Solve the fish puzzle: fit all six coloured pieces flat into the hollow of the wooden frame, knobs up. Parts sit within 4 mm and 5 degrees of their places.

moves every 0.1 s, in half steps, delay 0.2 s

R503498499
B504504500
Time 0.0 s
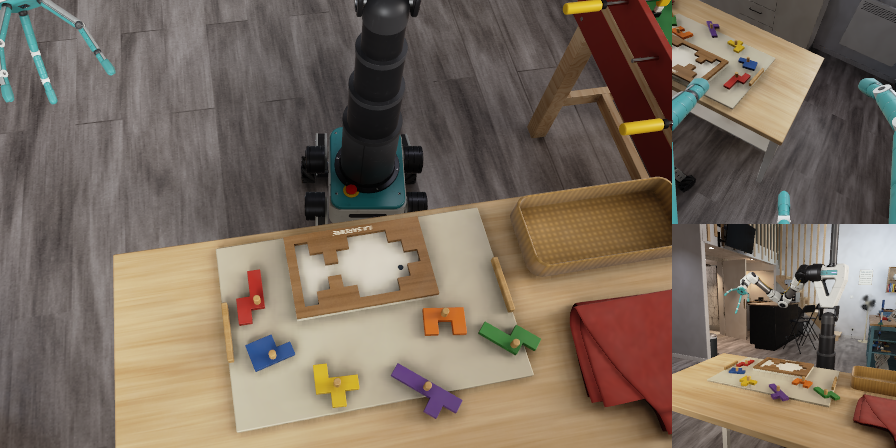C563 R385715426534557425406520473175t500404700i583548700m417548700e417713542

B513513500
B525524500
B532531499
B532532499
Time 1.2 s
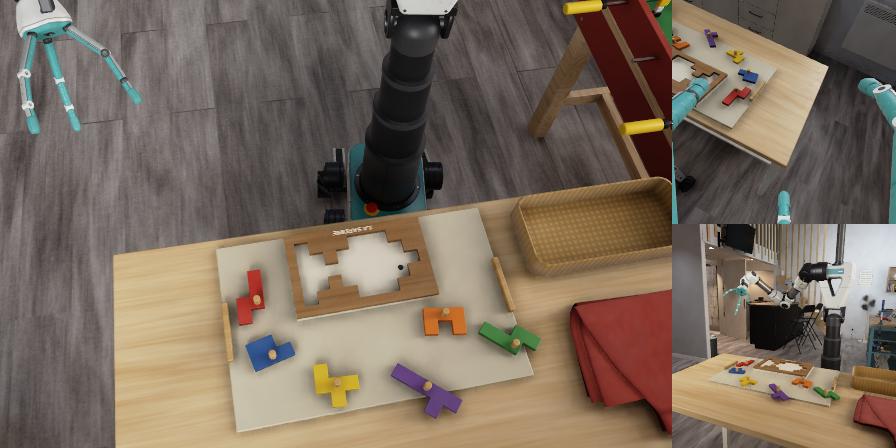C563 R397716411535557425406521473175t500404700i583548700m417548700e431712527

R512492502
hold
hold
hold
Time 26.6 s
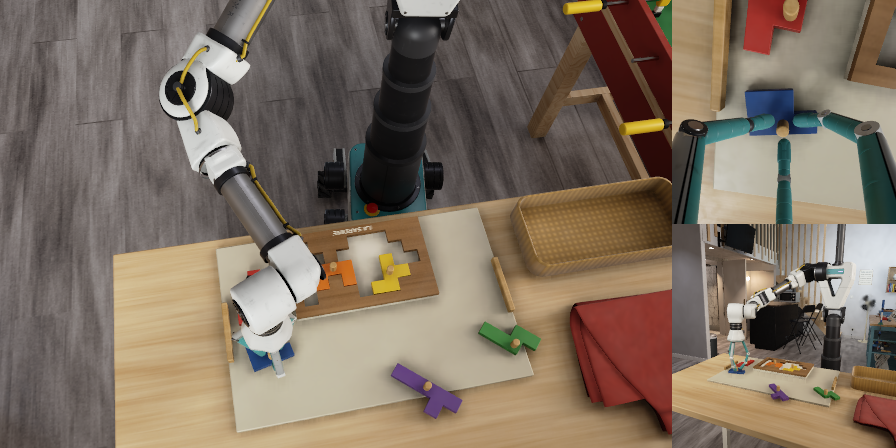C563 R477790330499600500599501484022t500482699i515509700m485509699e448706417

Rt500505500i496497500m504497500
Rt500505500i496497500
Rt500501500i495497500m504497500
Rt500504498i494496497m506497498
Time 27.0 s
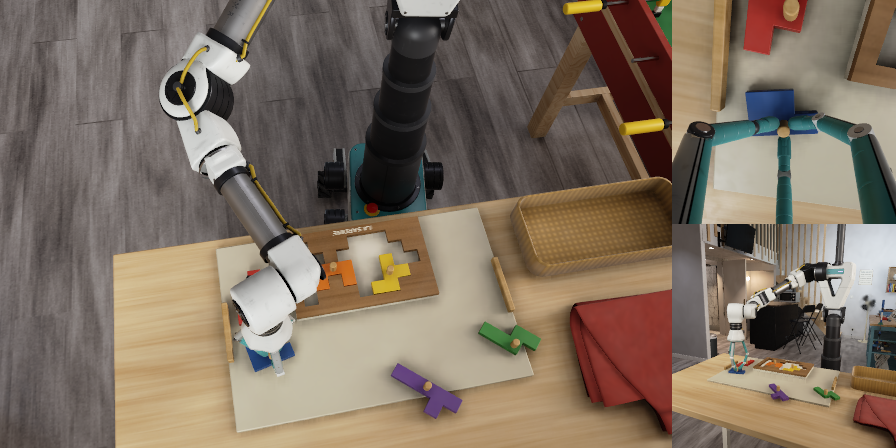C563 R477790330499600500599501484011t500488700i510506700m489506700e448706417

Rt500512495i485491493m514492493
R501498503t500519492i477487488m523487489
Rt500519492i477487488m523486488
R503490503t500518493i477487489
R501478503
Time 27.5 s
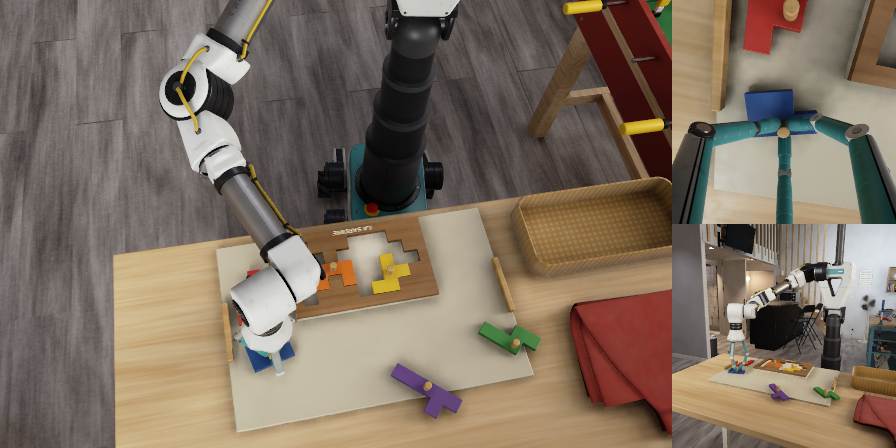C563 R477790330499600500599501484008t500490698i508505699m491506699e448706417

R501458503
R503438503500502500500m522485489e485472495
R511428510500512500500
R526432524500528500500
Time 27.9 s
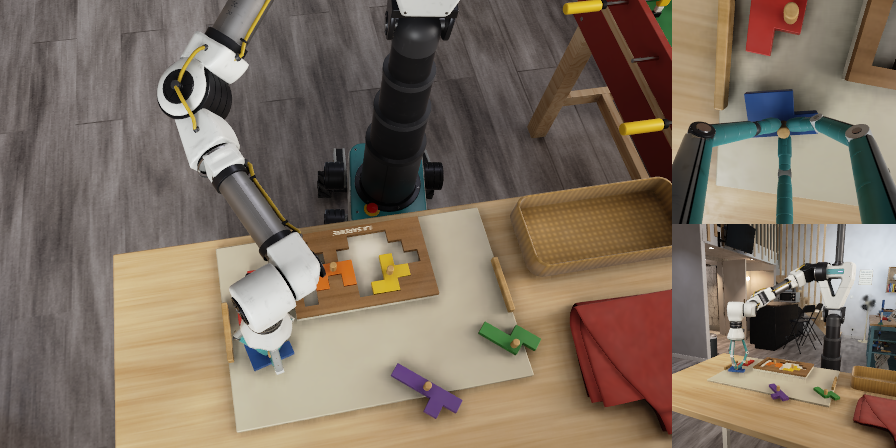C563 R477786330499600500599501484008t500490698i508505699m491506699e447705417

R548450546500554500500
R572470567500580500500
R591486585502604501500
R603492595502618501500
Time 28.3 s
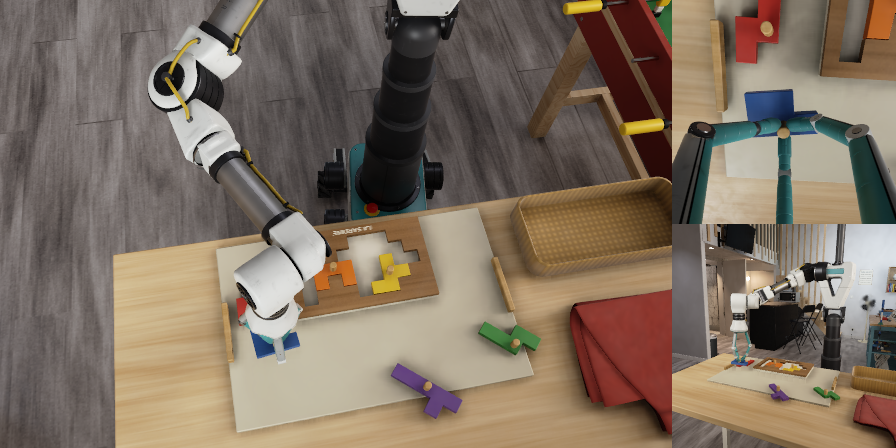C563 R483778335499600500593501462008t500490698i508505699m491506699e444704419

R609496601503626499500
R612496604500630500500
R611498606500632500500
R610496604500632500500e525550526
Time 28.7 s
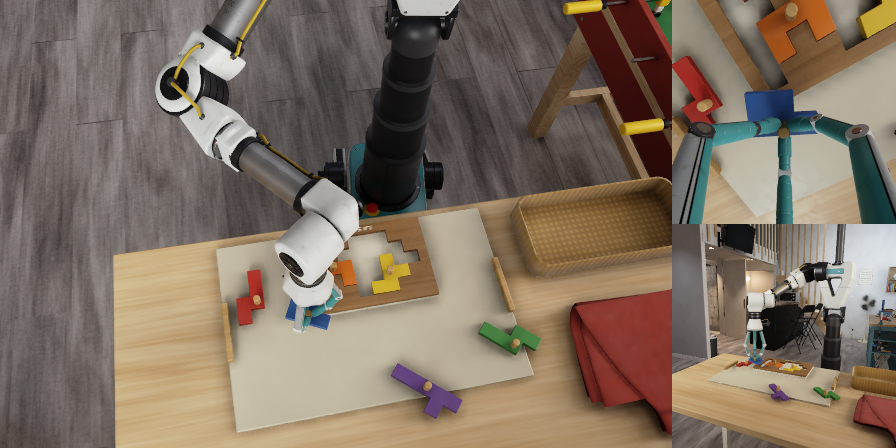C563 R499777350500600501552501415008t500490698i508505699m491506699e446713424

R604504597500624500500e513526513
R593518587502610501500e511520510
R573530570503586499500
R549534547501558498500m522484489
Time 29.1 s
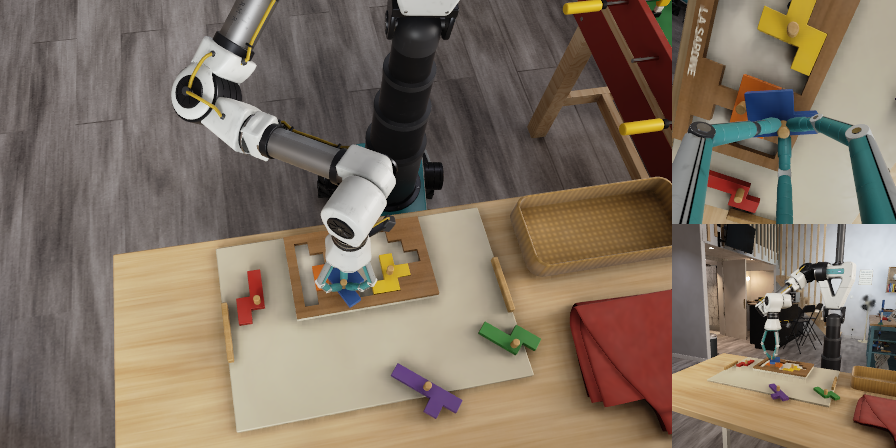C563 R515778365500600500489500401008t500490698i508505699m491506699e450719427

R528528529501534498500
hold
hold
hold
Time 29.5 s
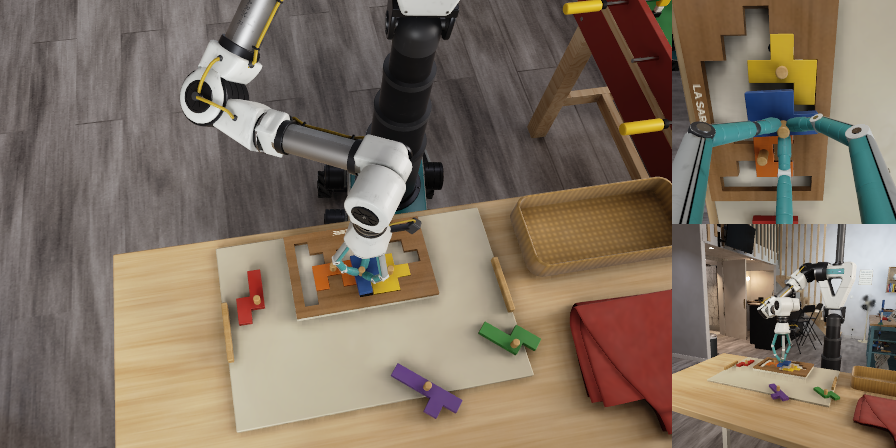C563 R521783371501600501464501407008t500490698i508505699m490506699e452723429

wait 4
R502500501
hold
hold
hold
